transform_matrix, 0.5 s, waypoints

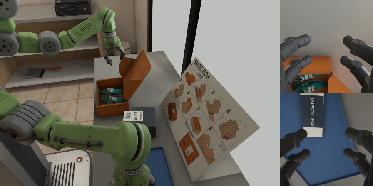R 480 -435 86, -1 1 -100, -91 41 1, 56, tips 18 -36 146, 18 36 146, -18 36 147, -18 -36 146. L 499 299 130, 8 0 -100, 100 1 8, 48, tips 18 32 147, 18 -32 147, -18 -31 146, -18 31 147. Base. Camera 467 -672 658, 13 76 -63, 98 -19 -2
right matrix: -0.408 -0.913 -0.009 0.480 -0.913 0.408 0.013 -0.435 -0.008 0.014 -1.000 0.086; gripper: 0.056; thumb: 0.018 -0.036 0.146; index: 0.018 0.036 0.146; middle: -0.018 0.036 0.147; ring: -0.018 -0.036 0.146
left matrix: -0.006 0.996 0.085 0.499 1.000 0.006 -0.003 0.299 -0.003 0.085 -0.996 0.130; gripper: 0.048; thumb: 0.018 0.032 0.147; index: 0.018 -0.032 0.147; middle: -0.018 -0.031 0.146; ring: -0.018 0.031 0.147
base: 0.000 0.000 0.000

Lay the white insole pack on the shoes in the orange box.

right matrix: -0.450 -0.893 -0.008 0.487 -0.893 0.450 0.006 -0.481 -0.002 0.010 -1.000 0.082; gripper: 0.057; index: 0.018 0.037 0.146; middle: -0.018 0.037 0.147
left matrix: -0.006 0.996 0.084 0.499 1.000 0.006 -0.002 0.298 -0.002 0.084 -0.996 0.131; thumb: 0.018 0.031 0.147; index: 0.018 -0.031 0.147; middle: -0.018 -0.032 0.146; ring: -0.018 0.032 0.147
